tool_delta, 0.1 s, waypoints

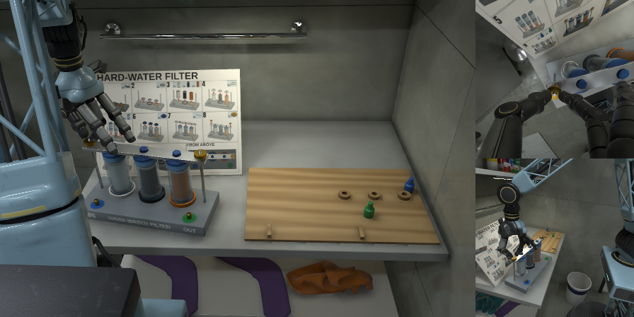R -387 569 928, 0 100 0, 85 0 -53, 12, tips 0 -18 174, 30 114 166, 0 17 177, -30 115 165. Base. Camera 780, -2 58 82, 100 3 0

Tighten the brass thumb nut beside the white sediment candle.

R511517470500500486514t500492501i500511491m500506501r500510492 B500500500
